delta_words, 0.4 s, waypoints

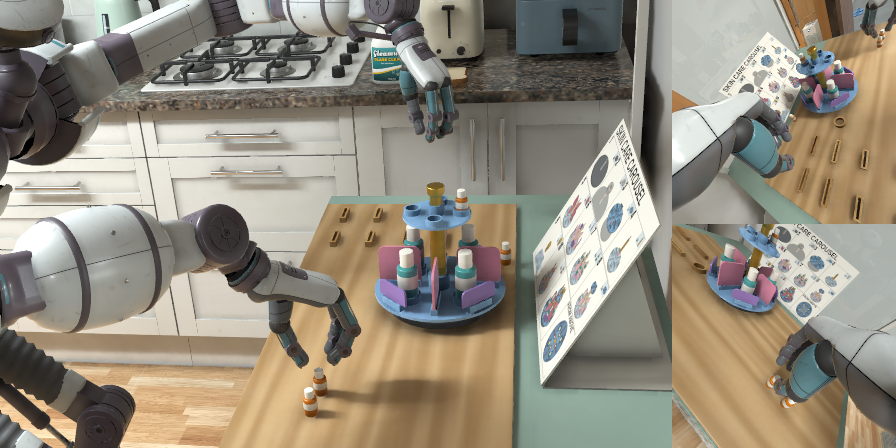R -90 739 1145, 5 100 1, 98 -5 19, 24, tips 21 36 153, 34 80 155, 9 80 154. L 124 605 1687, 0 100 0, -57 0 82, 24, tips 22 -36 153, 34 -80 155, 9 -80 154. Base. Camera 821, -4 42 90, 100 8 0

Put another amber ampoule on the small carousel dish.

R down 41 cw 1 open 1t500500500i500501500m500500500 L right 0 open 1t500500500 B500500500
